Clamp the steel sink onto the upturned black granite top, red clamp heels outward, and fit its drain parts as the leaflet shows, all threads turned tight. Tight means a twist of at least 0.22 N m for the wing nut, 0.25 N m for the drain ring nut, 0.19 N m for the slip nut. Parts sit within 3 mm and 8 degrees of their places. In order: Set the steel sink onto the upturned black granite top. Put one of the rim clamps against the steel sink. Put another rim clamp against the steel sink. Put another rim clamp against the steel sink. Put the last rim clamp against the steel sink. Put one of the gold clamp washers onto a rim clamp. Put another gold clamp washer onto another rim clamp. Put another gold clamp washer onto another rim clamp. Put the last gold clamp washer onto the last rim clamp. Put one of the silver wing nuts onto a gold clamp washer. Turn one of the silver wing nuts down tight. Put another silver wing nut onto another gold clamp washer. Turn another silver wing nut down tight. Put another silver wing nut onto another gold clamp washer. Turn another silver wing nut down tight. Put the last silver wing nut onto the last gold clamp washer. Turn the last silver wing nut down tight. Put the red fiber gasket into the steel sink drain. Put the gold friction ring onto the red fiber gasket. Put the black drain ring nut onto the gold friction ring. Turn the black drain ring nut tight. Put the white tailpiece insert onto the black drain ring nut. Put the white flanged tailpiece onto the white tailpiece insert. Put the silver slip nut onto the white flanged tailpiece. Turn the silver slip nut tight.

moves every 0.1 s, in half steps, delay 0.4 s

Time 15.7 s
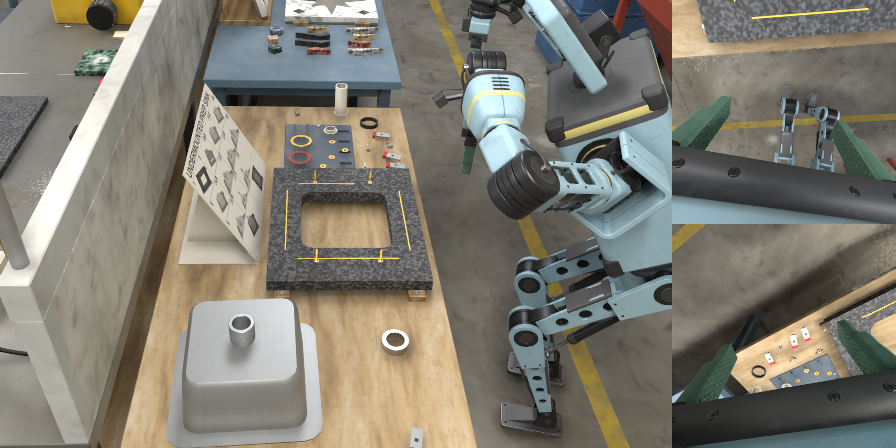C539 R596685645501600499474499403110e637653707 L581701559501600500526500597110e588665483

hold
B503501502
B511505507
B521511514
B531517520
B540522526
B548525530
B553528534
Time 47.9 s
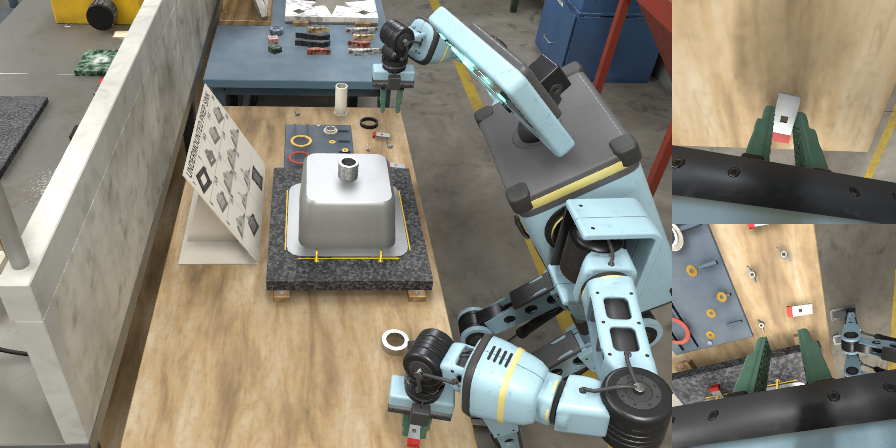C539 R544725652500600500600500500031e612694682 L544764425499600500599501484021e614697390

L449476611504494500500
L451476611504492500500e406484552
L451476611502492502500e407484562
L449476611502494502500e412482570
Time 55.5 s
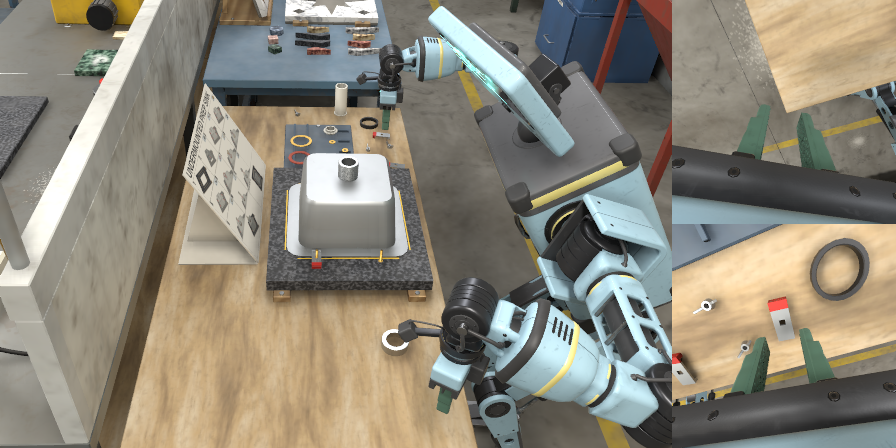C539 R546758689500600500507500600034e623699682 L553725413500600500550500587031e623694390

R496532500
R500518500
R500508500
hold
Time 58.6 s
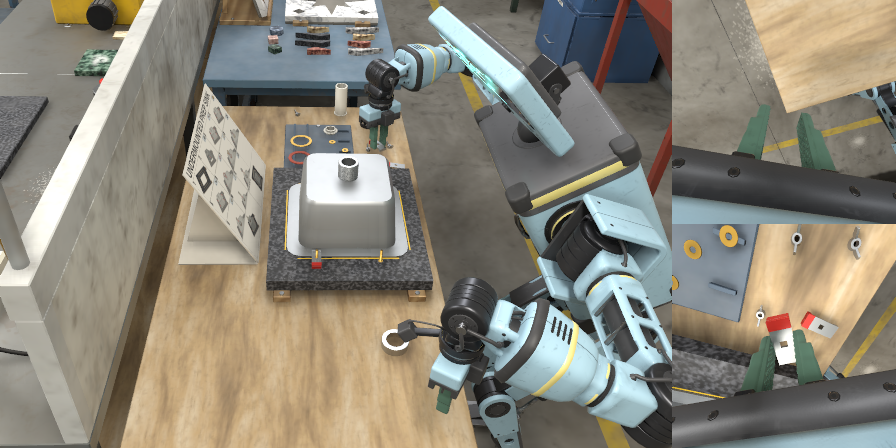C539 R537749642502600496587500549021e604695681 L553725413500600500550500587031e623694390

R492506451498510500500
R496516480
R500518498
hold
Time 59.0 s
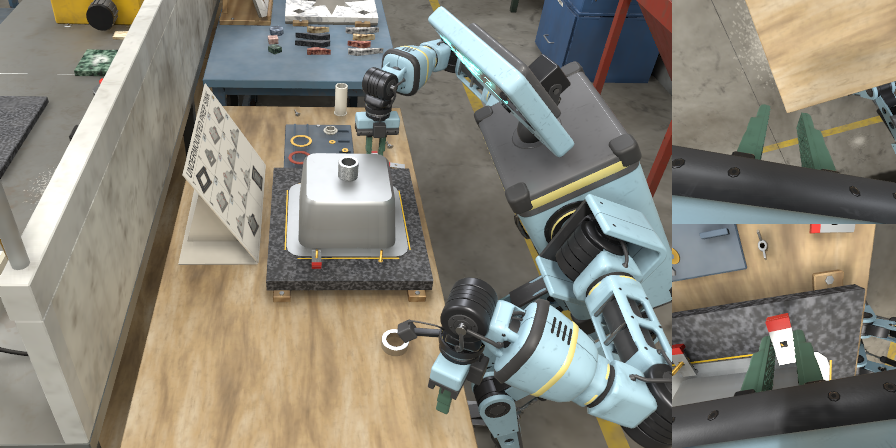C539 R533744617500600494600500508021e588689676 L553725413500600500550500587031e623694390

R500502500
hold
hold
R498500498
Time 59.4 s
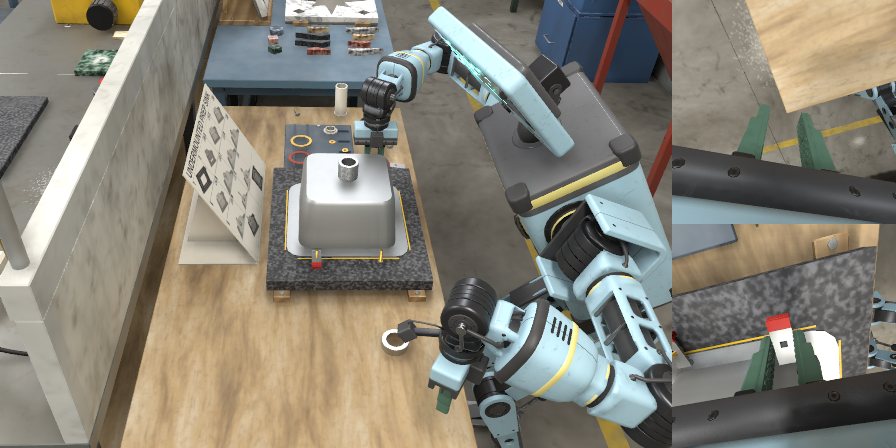C539 R532747611500600494600500503021e582689674 L553725413500600500550500587031e623694390

R498504496
R496506494
R496506494
R496508496
R498510500
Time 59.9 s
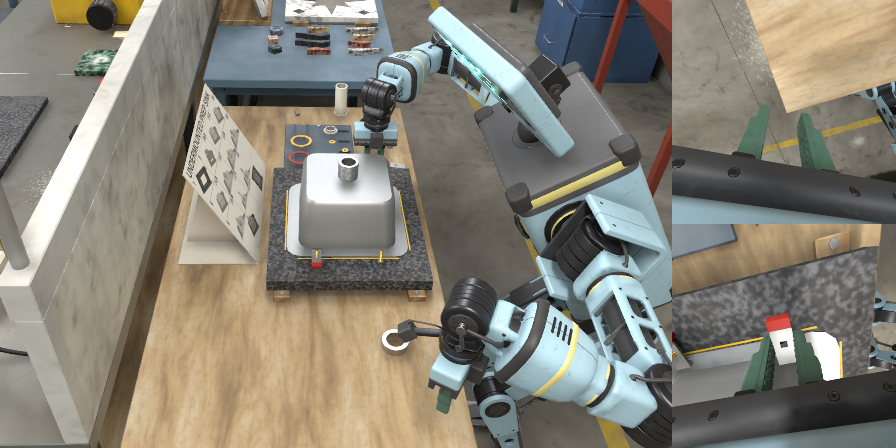C539 R532747611500600494600500504021e582689674 L553725413500600500550500587031e623694390

R500510500
R500510500
R500510500
R500510500
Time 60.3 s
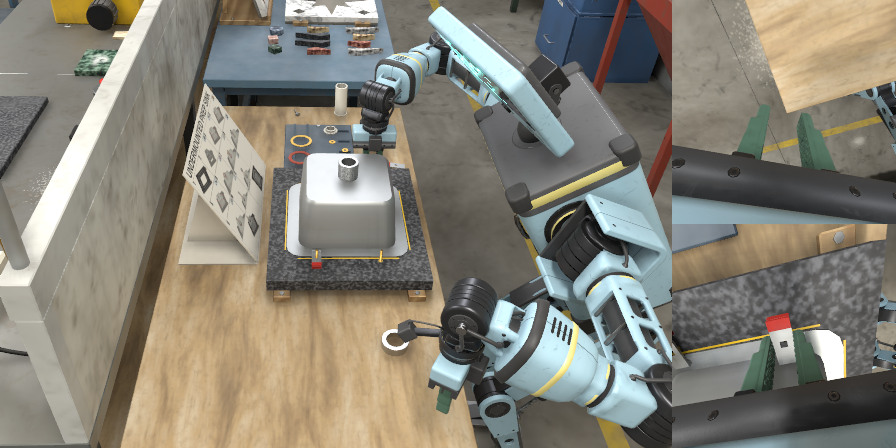C539 R531749610500600494600500504021e581690673 L553725413500600500550500587031e623694390

R500510500
R500512500
R500512500
R500510500
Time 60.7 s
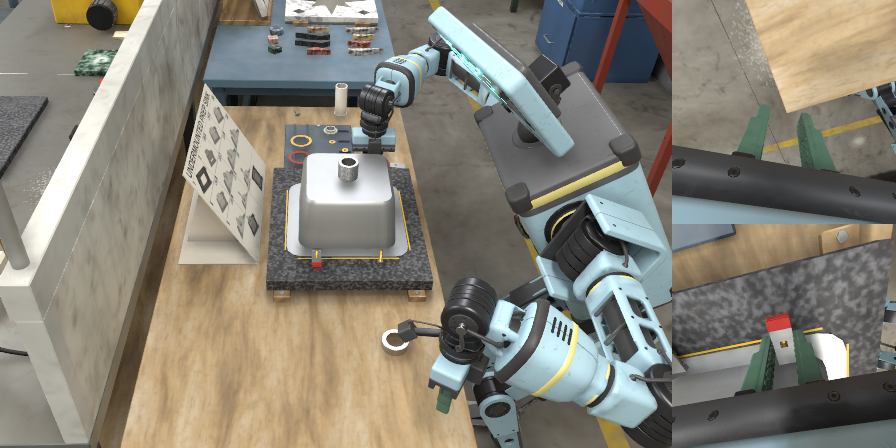C539 R531751610500600494600500504021e581690673 L553725413500600500550500587031e623694390

R500510500
R500510500
R500508500
hold
